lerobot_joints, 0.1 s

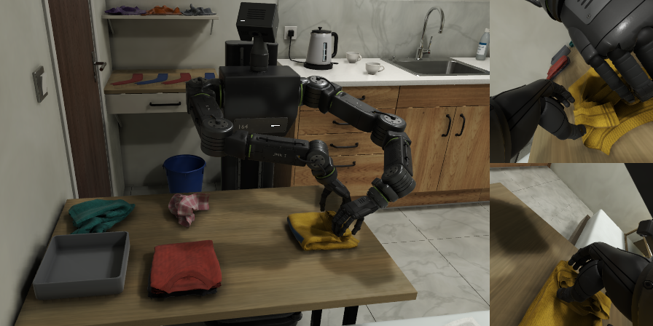R joints 82 0 -93 75 89 -58 -14, 469 162 811, -1 -15 -99, 5 99 -15, 46, tips 12 11 105, 18 69 105, 3 68 105, -11 69 102, -23 72 92. L joints 74 40 -81 66 126 -65 -76, 587 158 811, 1 -20 -98, -5 98 -20, 45, tips 12 -11 104, 17 -68 106, 3 -68 105, -10 -68 102, -23 -71 92. Torso joints 609. Base. Camera 1551 -306 1489, -89 16 -42, 16 99 2
{"right_j1.pos": 82.4, "right_j2.pos": 0.3, "right_j3.pos": -92.6, "right_j4.pos": 75.5, "right_j5.pos": 89.5, "right_j6.pos": -57.9, "right_j7.pos": -13.5, "right_grip.pos": 57, "right_thumb_x.pos": 12.1, "right_thumb_y.pos": 10.5, "right_thumb_z.pos": 104.6, "right_index_x.pos": 17.7, "right_index_y.pos": 69.0, "right_index_z.pos": 105.3, "right_middle_x.pos": 3.4, "right_middle_y.pos": 68.3, "right_middle_z.pos": 104.9, "right_ring_x.pos": -10.6, "right_ring_y.pos": 69.4, "right_ring_z.pos": 102.0, "right_little_x.pos": -23.3, "right_little_y.pos": 71.8, "right_little_z.pos": 92.4, "left_j1.pos": 74.1, "left_j2.pos": 39.9, "left_j3.pos": -81.1, "left_j4.pos": 65.5, "left_j5.pos": 126.4, "left_j6.pos": -64.6, "left_j7.pos": -75.7, "left_grip.pos": 55, "left_thumb_x.pos": 12.5, "left_thumb_y.pos": -10.9, "left_thumb_z.pos": 104.2, "left_index_x.pos": 17.5, "left_index_y.pos": -68.4, "left_index_z.pos": 105.6, "left_middle_x.pos": 3.3, "left_middle_y.pos": -68.0, "left_middle_z.pos": 105.3, "left_ring_x.pos": -10.4, "left_ring_y.pos": -68.2, "left_ring_z.pos": 102.2, "left_little_x.pos": -23.1, "left_little_y.pos": -70.7, "left_little_z.pos": 92.0, "t1.pos": 609.5, "forward.pos": 0.0, "left.pos": 0.0, "turn_left.pos": 0.0}

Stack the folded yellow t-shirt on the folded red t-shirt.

{"right_j1.pos": 81.4, "right_j2.pos": 2.8, "right_j3.pos": -91.6, "right_j4.pos": 77.9, "right_j5.pos": 89.0, "right_j6.pos": -55.4, "right_j7.pos": -14.0, "right_grip.pos": 68, "right_thumb_x.pos": 12.6, "right_thumb_y.pos": 6.2, "right_thumb_z.pos": 104.6, "right_index_x.pos": 17.7, "right_index_y.pos": 72.1, "right_index_z.pos": 105.2, "right_middle_x.pos": 3.4, "right_middle_y.pos": 72.6, "right_middle_z.pos": 104.9, "right_ring_x.pos": -10.6, "right_ring_y.pos": 72.5, "right_ring_z.pos": 101.9, "right_little_x.pos": -23.2, "right_little_y.pos": 73.6, "right_little_z.pos": 91.8, "left_j1.pos": 76.1, "left_j2.pos": 39.2, "left_j3.pos": -83.0, "left_j4.pos": 66.5, "left_j5.pos": 123.6, "left_j6.pos": -64.7, "left_j7.pos": -72.3, "left_grip.pos": 66, "left_thumb_x.pos": 12.5, "left_thumb_y.pos": -6.6, "left_thumb_z.pos": 104.2, "left_index_x.pos": 17.5, "left_index_y.pos": -71.5, "left_index_z.pos": 105.5, "left_middle_x.pos": 3.3, "left_middle_y.pos": -71.8, "left_middle_z.pos": 105.3, "left_ring_x.pos": -10.4, "left_ring_y.pos": -72.4, "left_ring_z.pos": 102.2, "left_little_x.pos": -23.1, "left_little_y.pos": -73.8, "left_little_z.pos": 92.0, "t1.pos": 609.5, "forward.pos": -0.2, "left.pos": 0.0, "turn_left.pos": 0.0}
